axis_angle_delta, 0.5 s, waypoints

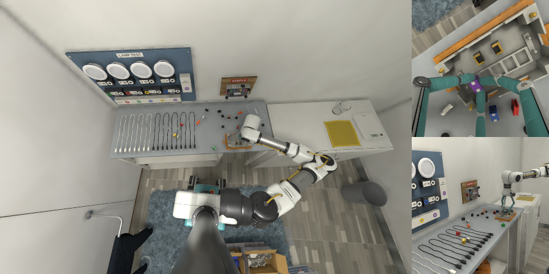R 494 -227 32, 8 -8 -99, 79 61 1, 13, tips 0 -17 199, 3 2 199, -15 9 199. Base. Camera 107 4 1041, 34 4 -94, 10 -99 0

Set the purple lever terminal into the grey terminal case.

position: 0.1 0.0 0.3; gripper: 2.0; thumb: 0.0 -0.4 0.0; index: 0.4 0.2 0.0; middle: -0.3 0.2 0.0
base: 0.0 0.0 0.0
